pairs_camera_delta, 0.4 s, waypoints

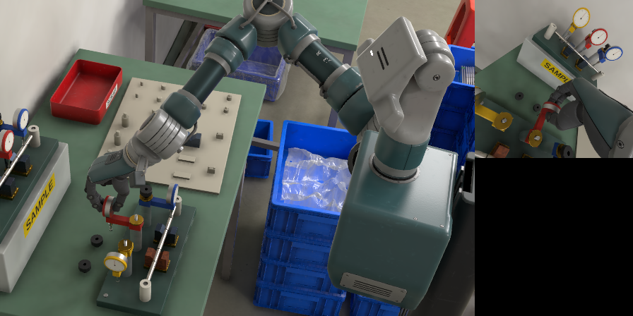R -256 93 1433, -7 74 67, -98 -17 8, 13, tips 16 33 125, 24 62 125, 7 61 126, -10 43 56, -22 42 51. Base. Camera 1183, 10 -74 -67

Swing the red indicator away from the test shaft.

position x=+2 y=-15 z=-13 rotation rx=+0.2 ry=+0.0 rz=+0.8 grip=+4 thumb thumb_x=+0 thumb_y=-2 thumb_z=+0 index index_x=+0 index_y=+2 index_z=+0 middle middle_x=+0 middle_y=+2 middle_z=+0 ring ring_x=+0 ring_y=+0 ring_z=+0 little little_x=+0 little_y=+0 little_z=+0 | base forward=+0 left=-1 turn_left=+0.0
